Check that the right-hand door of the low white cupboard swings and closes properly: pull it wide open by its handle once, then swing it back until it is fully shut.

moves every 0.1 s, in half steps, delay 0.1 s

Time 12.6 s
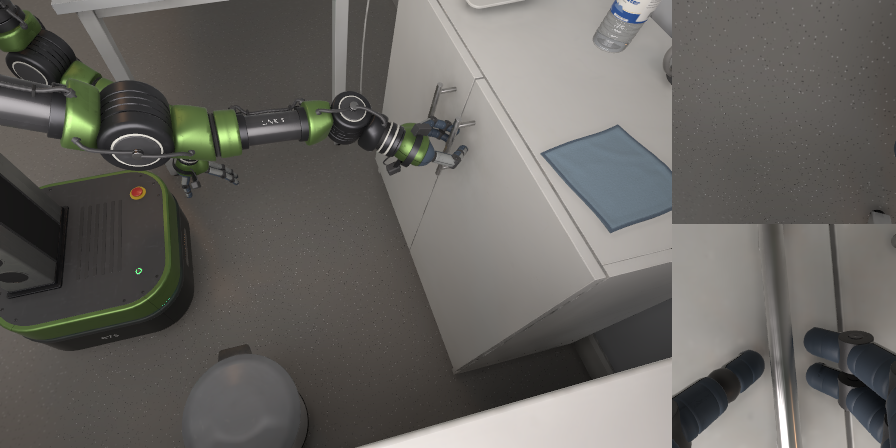C561 R559658383585537537460500592022t500480646i512519647m488519647e423616354 L407752422522597505405522477126t500575645i512426647m488426647e336654438

Rt500506500i500495500m500495500
Rt500505500i500495500m500495500
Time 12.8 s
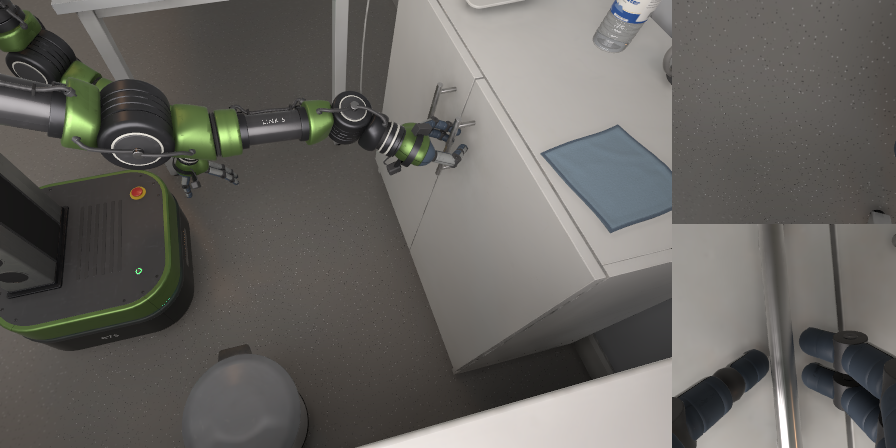C561 R559658383585537537460500592015t500484646i512516647m488516647e424616355 L407752422522597505405522477126t500575645i512426647m488426647e336654438

Rt500505500i500495500m500495500
Rt500505500i500495500m500495500
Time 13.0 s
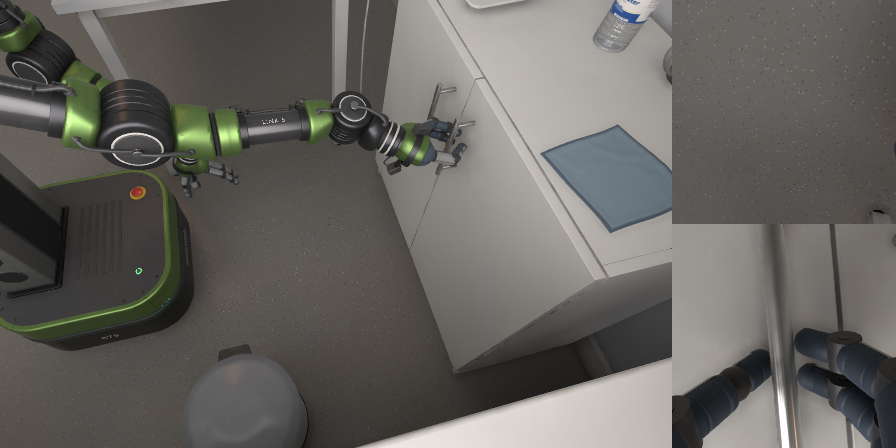C561 R559658383585537537460500592010t500487646i512514647m488514647e424616355 L407752422522597505405522477126t500575645i512426647m488426647e336654438

R497498501t500505500i500495500m500495500
Rt500505500i500495500m500495500
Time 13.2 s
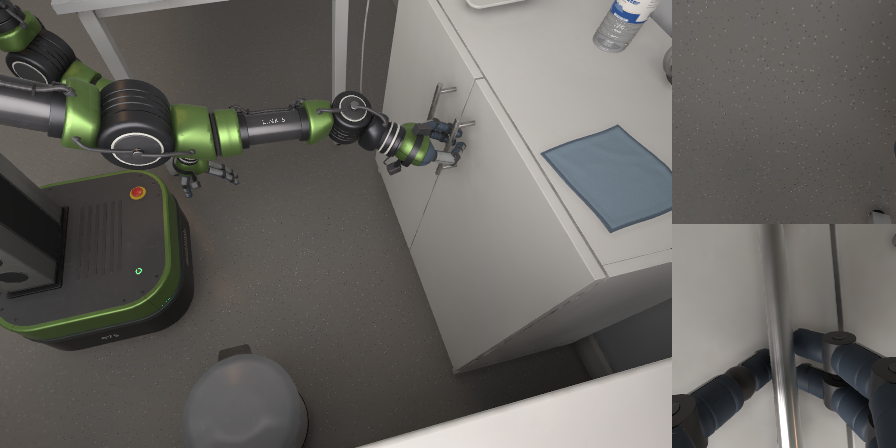C561 R559658383585537537460500592004t500490646i512511647m488511647e424616355 L407752422522597505405522477126t500575645i512426647m488426647e336654438

Rt500504500i500494500m500494500
Rt500504499i500497499m500497499
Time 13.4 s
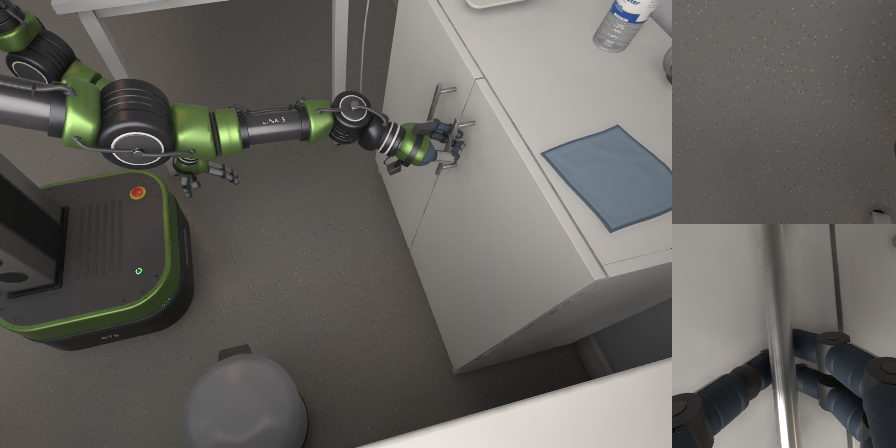C561 R559658383585537537460500592000t500493646i512507647m488507647e424616355 L407752422522597505405522477126t500575645i512426647m488426647e336654438

Rt500513493i500490495m500490495
Rt500522487i500483491m500483491
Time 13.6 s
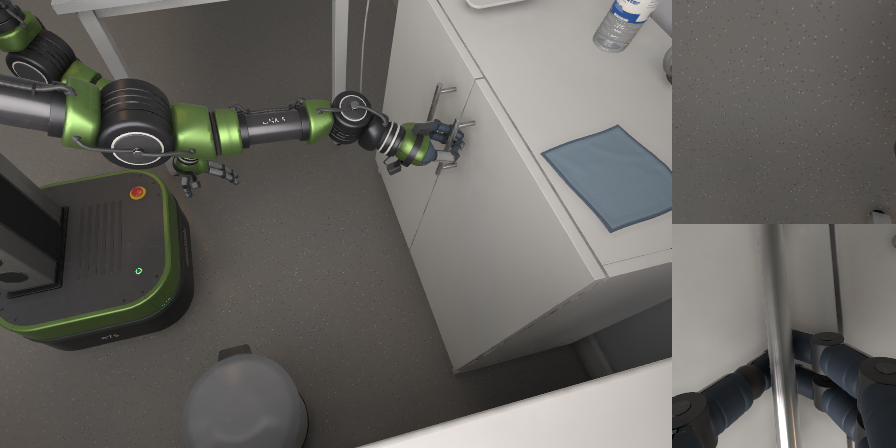C561 R559658383585537537460500592000t500495645i512506646m488506646e424616355 L407752422522597505405522477126t500575645i512426647m488426647e336654438

Rt500523485i500481490m500481490
Rt500516491i500487494m500487494
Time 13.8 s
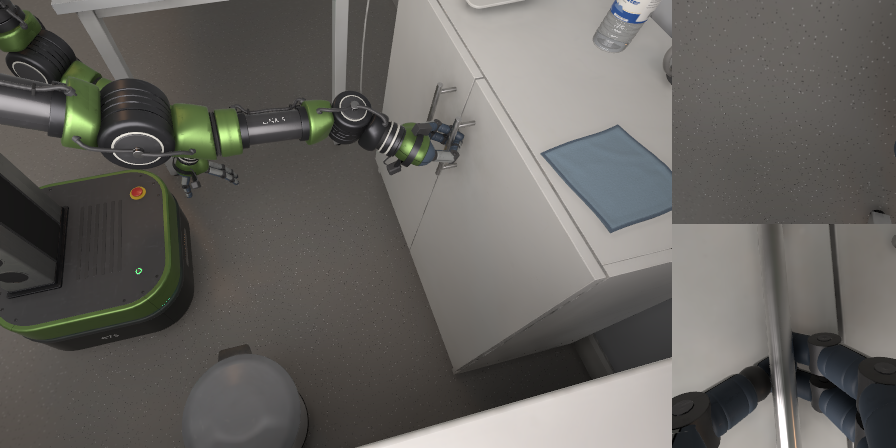C561 R559658383585537537460500592000t500499643i512503645m488503645e424616355 L407752422522597505405522477126t500575645i512426647m488426647e336654438

R494496498t500508496i500493497m500493497
R488496497t500502499i500498499m500498499
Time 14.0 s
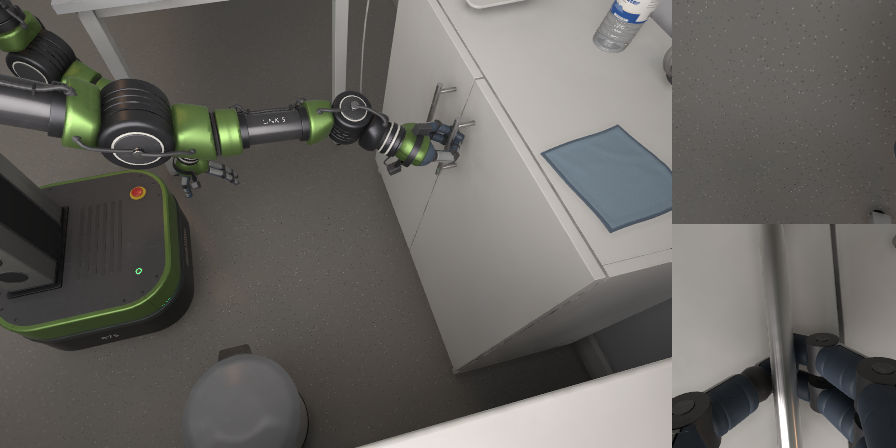C561 R559658383585537537460500592000t500499643i512503645m488503645e424616355 L407752422522597505405522477126t500575645i512426647m488426647e336654438

R475498490t500498501i500502501m500502501
R461498483500498500500
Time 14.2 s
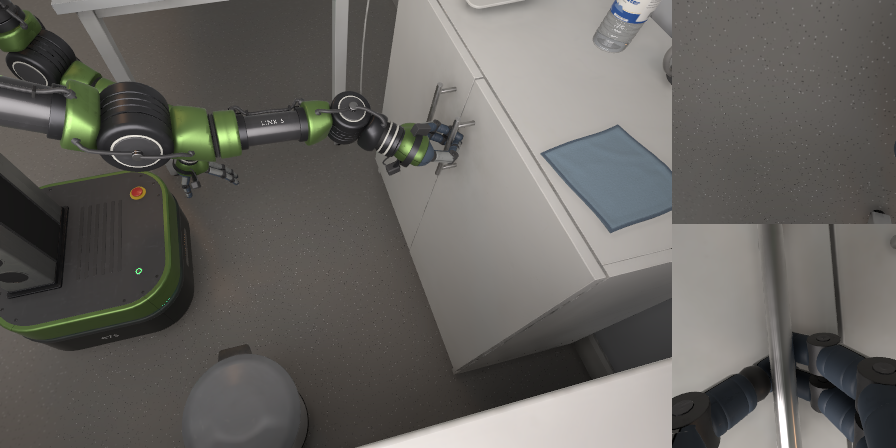C561 R558658383585538537460500592000t500497644i512504645m488504645e423617354 L407752422522597505405522477126t500575645i512426647m488426647e336654438

R439498473t500501500i500499500m500499500
R419498462500496500500t500511494i500491496m500491496
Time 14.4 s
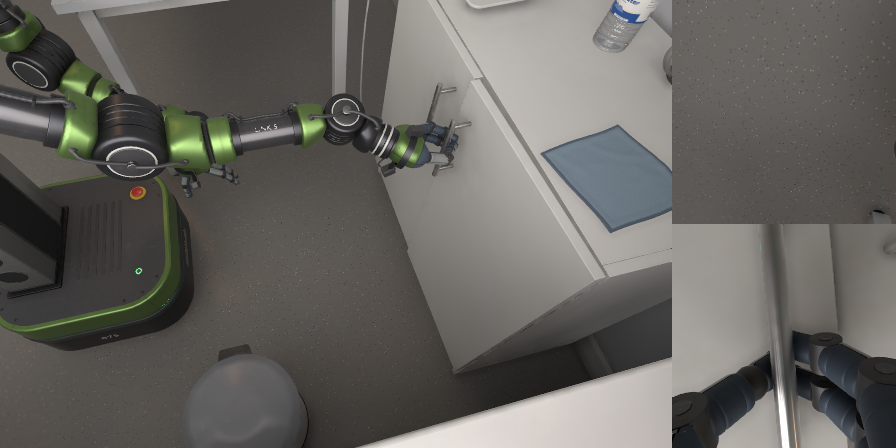C561 R553658381585538538460499591000t500496644i512505646m488505646e416625352 L407752422522597505405522477126t500575645i512426647m488426647e336654438

R402498448t500521487i500484491m500484491
R394498436499496497500t500523485i500481490m500482490
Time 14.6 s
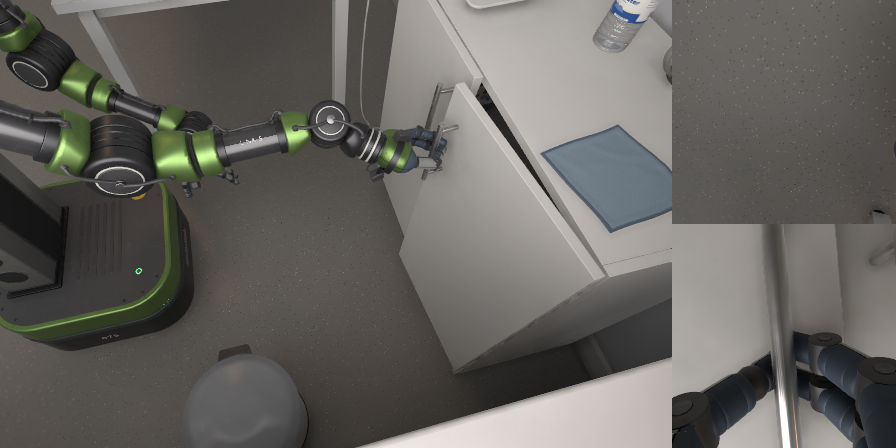C561 R548658378584538538459499591000t500498644i512504646m488503645e412629350 L407752422522597505405522477126t500575645i512426647m488426647e336654438

R394498428499496497500i500482490
R396498422501494498500
